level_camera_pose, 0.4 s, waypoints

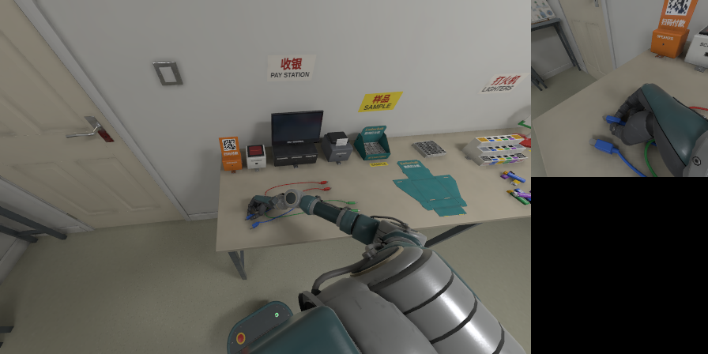R -64 708 361, -54 74 -40, -59 1 81, 0, tips 16 36 124, 16 58 125, 7 44 67, -10 42 60, -22 40 54. Base. Head -27 51. Camera 1540, 0 78 63, 100 0 0
R484677340446574460441501581000t500500500i500500500m500500500r500500500l500500500 B500500500 E500500

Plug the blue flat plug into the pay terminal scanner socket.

R484676340t500511497i501490497m500501496r500501498l500501498
